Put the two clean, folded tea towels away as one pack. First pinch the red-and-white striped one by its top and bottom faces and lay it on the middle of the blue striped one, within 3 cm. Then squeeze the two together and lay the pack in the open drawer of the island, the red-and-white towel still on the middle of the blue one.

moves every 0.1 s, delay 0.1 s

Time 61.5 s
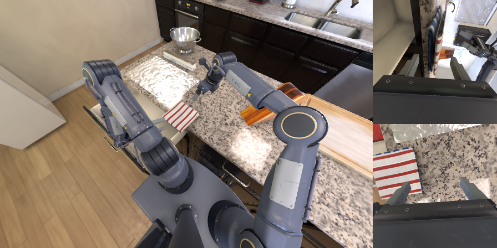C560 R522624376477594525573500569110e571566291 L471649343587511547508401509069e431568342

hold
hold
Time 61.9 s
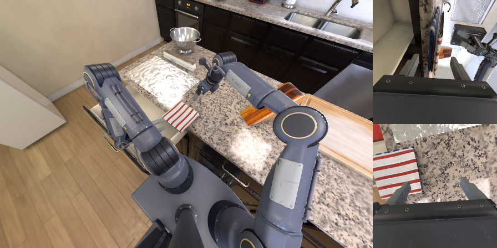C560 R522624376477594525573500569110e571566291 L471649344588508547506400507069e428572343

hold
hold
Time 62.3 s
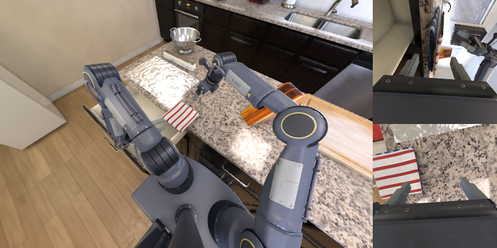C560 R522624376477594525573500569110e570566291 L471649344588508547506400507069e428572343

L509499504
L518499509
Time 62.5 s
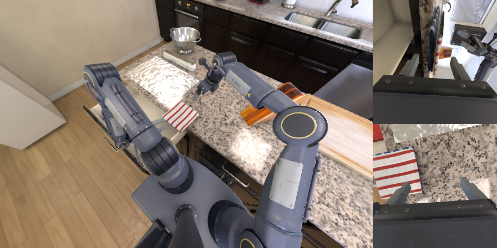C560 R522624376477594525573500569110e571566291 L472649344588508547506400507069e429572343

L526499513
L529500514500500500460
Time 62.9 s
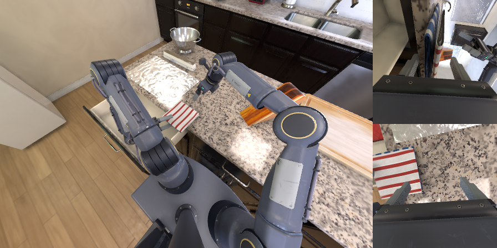C560 R522624376477594525573500569110e570566291 L483649350588508547505400507069e433570346

L509496503500500500460
L503494500500500500460
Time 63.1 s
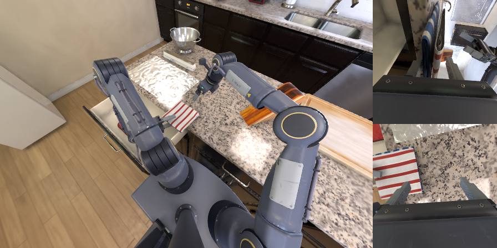C560 R522624376477594525573500569110e570566291 L486649352588508547506400507042e435570347

L500493499500500500465
L499493498
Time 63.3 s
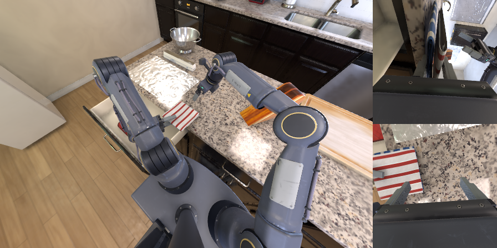C560 R522624376477594525573500569110e570566291 L486648352588508547506400507027e436569347

L499488497
L498485496
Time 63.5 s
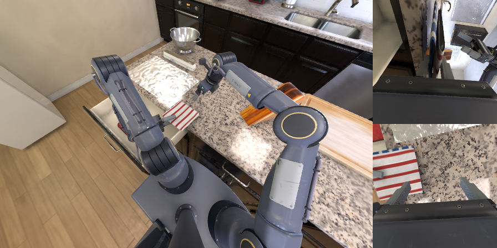C560 R522624376477594525573500569110e570566291 L486646352588508547506400507022e437567346

L498485496
L498488497
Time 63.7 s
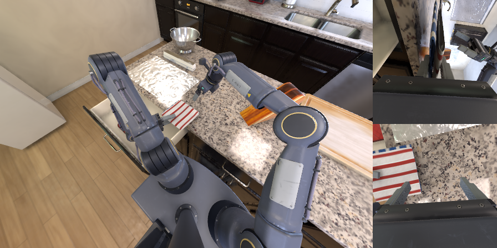C560 R522624376477594525573500569110e570566291 L486643351588508547506400507022e438563344

L499492497501500500500
hold
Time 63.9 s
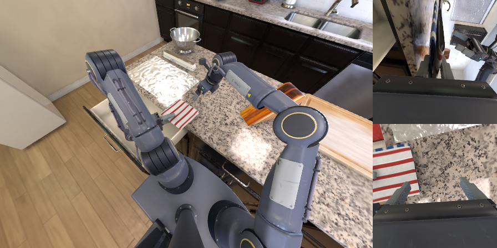C560 R522624376477594525573500569110e570566291 L485641351588509547506400507022e438561342

hold
hold
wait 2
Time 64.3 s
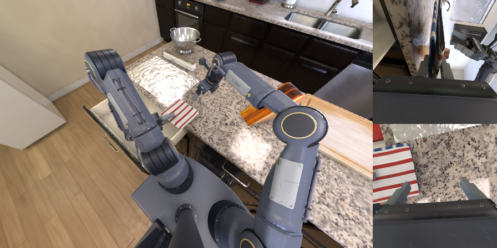C560 R522624376477594525573500569110e570566291 L485640350588508547506400507022e438560342

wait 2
L491498494499500501500
L479496489497500503500
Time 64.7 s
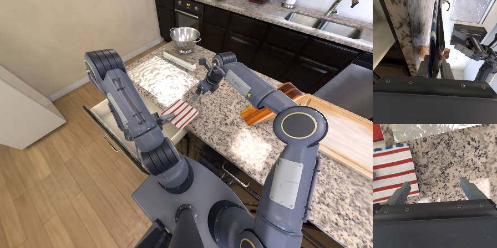C560 R522624376477594525573500569110e570566291 L485640350588509547506400507022e438560342

L467494483495501504500
L460493479494501505500
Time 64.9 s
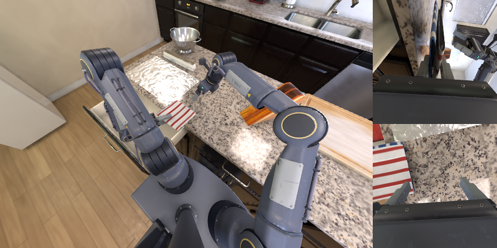C560 R522624376477594525573500569110e570566291 L479640348588513547509401510022e438558339

L456494477494501506500
L455496477493502507500
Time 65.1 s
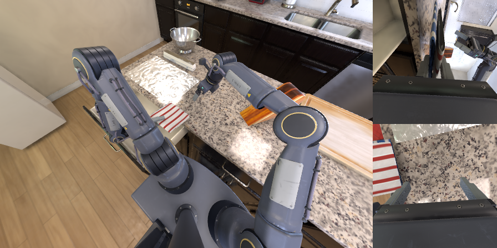C560 R522624376477594525573500569110e570566291 L469638343587519545514402515022e437554335

L455505482493503507500
L456515489493503507500
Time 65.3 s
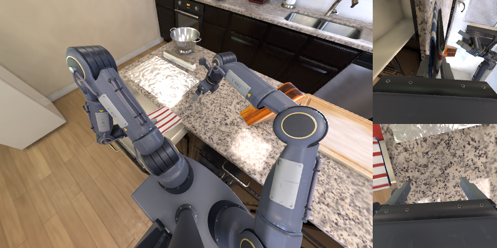C560 R522624376477594525573500569110e571566291 L459638339587526542519404520022e437552332

L465528499493504506500
L476539509494504506500
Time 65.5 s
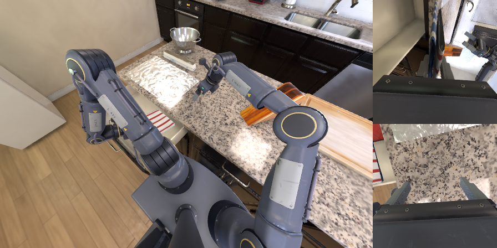C559 R522624376477594525573500569110e571566291 L450643337586533539525406525022e435554333

L488544516496503505500
L498544519497503504500
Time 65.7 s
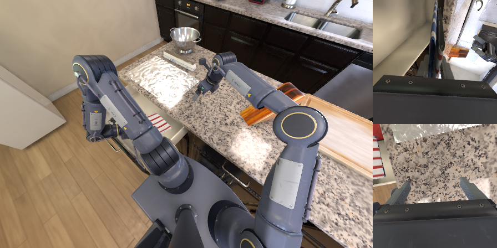C560 R522624376477594525573500569110e571566291 L446654341586539534530409528022e431564339

L507544521497502503500
L514541522498500502500
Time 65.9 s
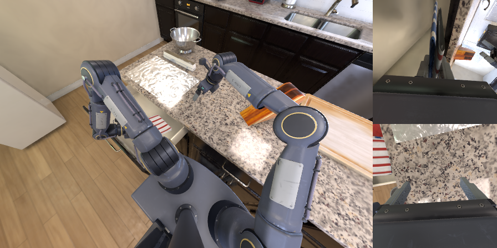C560 R522624376477594525573500569110e571566291 L446662345586541531533410530022e430568342

L518537522
L519532522
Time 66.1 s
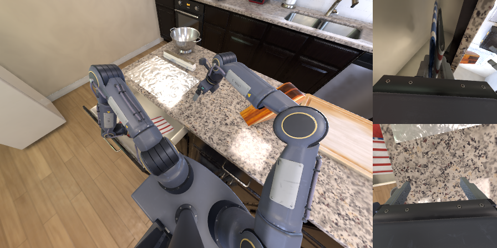C560 R522624376477594525573500569110e571566291 L450671350585542531533411531022e430574346

L519527522501500499500
L519524522503500498500
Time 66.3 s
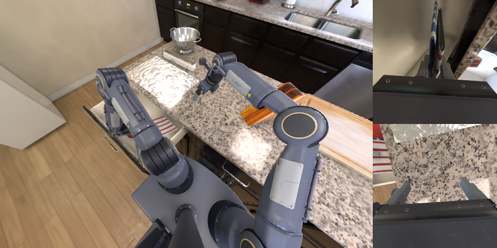C560 R522624376477594525573500569110e571566291 L454678355585542531533411531022e431580349

L518520520503500498500
L516517518503500497540
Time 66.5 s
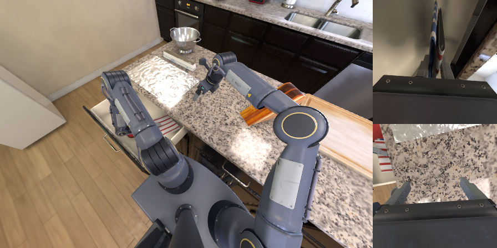C560 R522624376477594525573500569110e571566291 L458684360586540532532410529022e431585352

L511511512502500498540
L507506507502500499540
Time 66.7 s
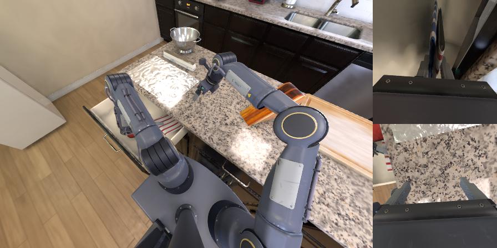C560 R522624376477594525573500569110e571566291 L461687364587538532530408527022e432589354

L503502503501500499540
L500500500500500499540
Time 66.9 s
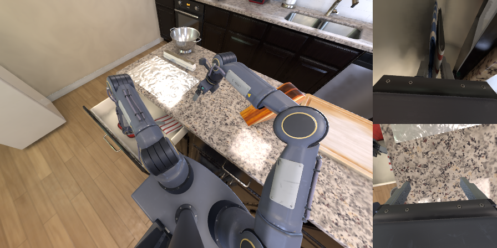C560 R522624376477594525573500569110e571566291 L463689365587537532529408526033e432592355

L499499498500499500533
hold
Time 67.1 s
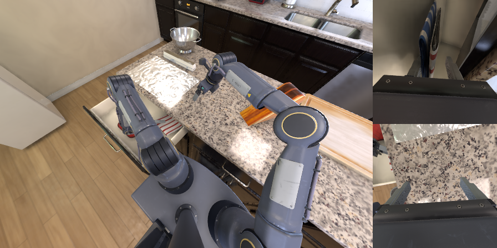C560 R522624376477594525573500569110e571566291 L463689365587537532529408526054e432592355

hold
hold
